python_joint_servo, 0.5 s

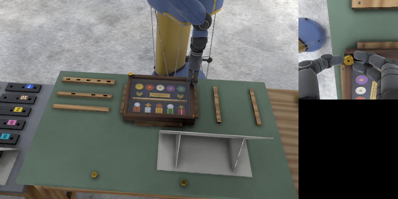R joints -27 132 6 132 -46 11 -167, 525 -449 59, -1 0 -100, 72 -70 -1, 24, tips 0 -25 158, 15 22 160, -15 22 160. Torso joints 631. Base. Camera 1185 -1227 1094, -51 38 -78, 59 81 1
arm.servo_j([-0.477, 2.305, 0.097, 2.306, -0.797, 0.185, -2.914])
arm.gripper.move(0.024)
arm.move_thumb(0.000, -0.025, 0.158)
arm.move_index(0.015, 0.022, 0.160)
arm.move_middle(-0.015, 0.022, 0.160)
torso.move(0.631)
base.move(0.000, 0.000, 0.000)

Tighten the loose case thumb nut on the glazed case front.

arm.servo_j([-0.476, 2.303, 0.100, 2.307, -0.804, 0.182, -2.837])
arm.gripper.move(0.020)
arm.move_thumb(0.000, -0.023, 0.158)
arm.move_index(0.015, 0.021, 0.160)
arm.move_middle(-0.015, 0.021, 0.160)
